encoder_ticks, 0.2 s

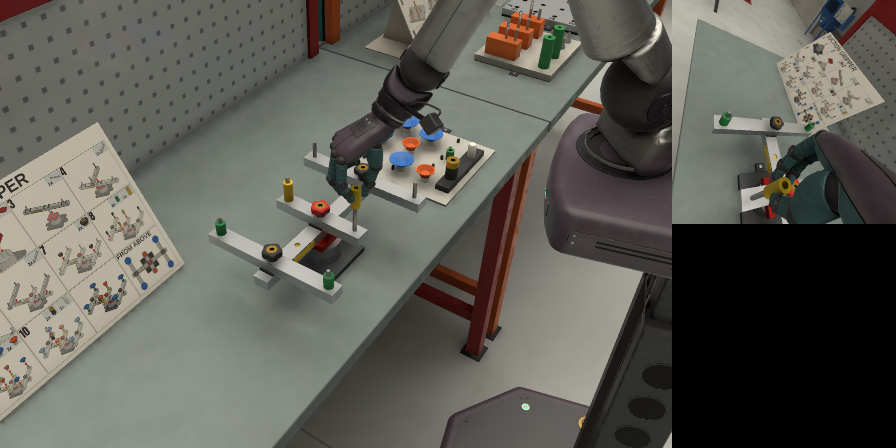R joints -30 36 -34 126 -72 -39 49, 457 82 191, 0 0 -100, 79 61 0, 10, tips 15 34 124, 24 59 125, 6 58 125, -10 43 56, -22 41 51. Torso joints 864. Base. Camera 165 952 909, 27 -71 -65, -94 -35 0
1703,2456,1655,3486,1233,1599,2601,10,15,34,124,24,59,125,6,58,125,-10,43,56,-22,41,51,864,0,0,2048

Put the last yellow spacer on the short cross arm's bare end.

1706,2473,1660,3487,1256,1591,2581,0,16,44,121,23,54,123,6,55,123,-10,43,56,-21,41,51,864,0,0,2048
